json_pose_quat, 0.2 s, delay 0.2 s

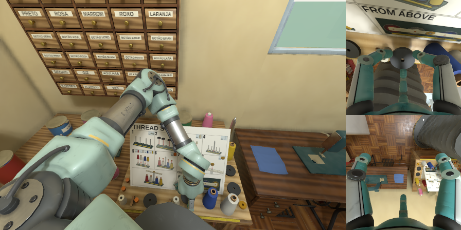R 337 -340 1405, 0 0 -100, 0 100 0, 142, tips 0 -82 147, 71 41 147, -71 41 147. L 321 126 911, 0 0 -100, 91 -42 0, 51, tips 0 31 146, 30 -18 146, -30 -17 146. Base. Camera 96 46 1535, 63 43 -65, 57 -82 0
{"right": {"position": [0.337, -0.340, 1.405], "rotation": [0.002, 0.000, -1.000, 0.000], "gripper": 0.142, "thumb": [0.000, -0.082, 0.147], "index": [0.071, 0.041, 0.147], "middle": [-0.071, 0.041, 0.147]}, "left": {"position": [0.321, 0.126, 0.911], "rotation": [0.001, -0.842, -0.539, 0.001], "gripper": 0.051, "thumb": [0.000, 0.031, 0.146], "index": [0.030, -0.018, 0.146], "middle": [-0.030, -0.017, 0.146]}, "base": [0.000, 0.000, 0.000]}

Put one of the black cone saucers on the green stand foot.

{"right": {"position": [0.336, -0.339, 1.405]}, "left": {"position": [0.313, 0.218, 0.982], "rotation": [0.001, -0.833, -0.554, 0.001], "gripper": 0.036, "thumb": [0.000, 0.024, 0.144], "index": [0.022, -0.013, 0.144], "middle": [-0.022, -0.013, 0.144]}}
